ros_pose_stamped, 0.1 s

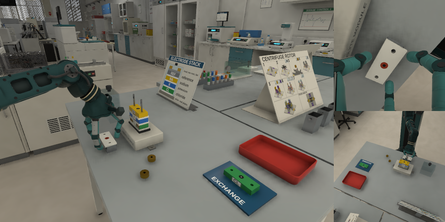R 423 175 34, 2 0 -100, -100 -5 -2, 71, tips 0 -44 152, 38 22 152, -38 22 152. Base. Camera 343 -419 385, 44 80 -41, 88 -48 0
pose: {position: {x: 0.4228, y: 0.1753, z: 0.0337}, orientation: {x: -0.726, y: 0.688, z: -0.005, w: 0.007}}
gripper: {position: 0.0711}
thumb: {thumb_x: 0.0000, thumb_y: -0.0441, thumb_z: 0.1524}
index: {index_x: 0.0379, index_y: 0.0219, index_z: 0.1524}
middle: {middle_x: -0.0378, middle_y: 0.0218, middle_z: 0.1523}
base: {forward: 0.0000, left: 0.0000, turn_left: 0.000}

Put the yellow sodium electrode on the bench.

pose: {position: {x: 0.4235, y: 0.1755, z: 0.0481}, orientation: {x: -0.727, y: 0.686, z: -0.002, w: 0.005}}
gripper: {position: 0.0721}
thumb: {thumb_x: 0.0000, thumb_y: -0.0445, thumb_z: 0.1524}
index: {index_x: 0.0389, index_y: 0.0222, index_z: 0.1524}
middle: {middle_x: -0.0380, middle_y: 0.0220, middle_z: 0.1525}
base: {forward: 0.0001, left: 0.0000, turn_left: 0.000}
